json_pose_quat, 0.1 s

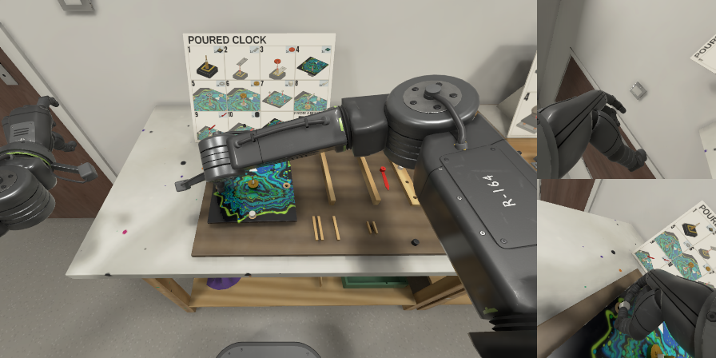R 488 123 49, 0 -1 -100, 94 35 0, 4, tips 15 26 90, 15 48 92, 6 38 53, -8 36 47, -19 35 43. L 506 406 215, 77 27 -57, -54 -20 -82, 45, tips 13 0 102, 13 -79 103, 5 -37 62, -8 -34 55, -18 -33 51. Base. Head 0 50. Camera 130 2 498, 64 0 -77, 0 -100 0
{"right": {"position": [0.488, 0.123, 0.049], "rotation": [0.003, 0.570, 0.821, -0.002], "gripper": 0.004, "thumb": [0.015, 0.026, 0.090], "index": [0.015, 0.048, 0.092], "middle": [0.006, 0.038, 0.053], "ring": [-0.008, 0.036, 0.047], "little": [-0.019, 0.035, 0.043]}, "left": {"position": [0.506, 0.406, 0.215], "rotation": [0.377, -0.726, 0.510, -0.267], "gripper": 0.045, "thumb": [0.013, 0.000, 0.102], "index": [0.013, -0.079, 0.103], "middle": [0.005, -0.037, 0.062], "ring": [-0.008, -0.034, 0.055], "little": [-0.018, -0.033, 0.051]}, "base": [0.000, 0.000, 0.000], "head": [-0.001, 0.873]}

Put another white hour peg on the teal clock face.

{"right": {"position": [0.488, 0.123, 0.045], "rotation": [0.002, 0.570, 0.821, -0.001], "gripper": 0.001, "thumb": [0.016, 0.031, 0.089], "index": [0.016, 0.042, 0.089], "little": [-0.018, 0.035, 0.043]}, "left": {"position": [0.506, 0.406, 0.216], "thumb": [0.013, -0.001, 0.102], "middle": [0.005, -0.036, 0.063], "ring": [-0.008, -0.034, 0.056], "little": [-0.018, -0.033, 0.050]}, "head": [0.000, 0.872]}
